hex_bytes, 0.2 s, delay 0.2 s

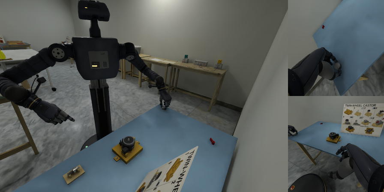R -371 403 545, 35 79 50, 82 0 -58, 45, tips 15 5 124, 15 88 125, 6 43 74, -10 40 66, -21 39 59. L 184 534 898, 0 100 0, -54 0 84, 15, tips 15 -26 124, 15 -68 125, 6 -44 75, -10 -40 66, -21 -39 59. Base. Camera 549, 2 44 90, 100 -5 0

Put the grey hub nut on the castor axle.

80080080080080080087A800800800800800800800800800800800800800800800800800800800800800FFF8008008007FF7F4802800800800800800800800800800800800800
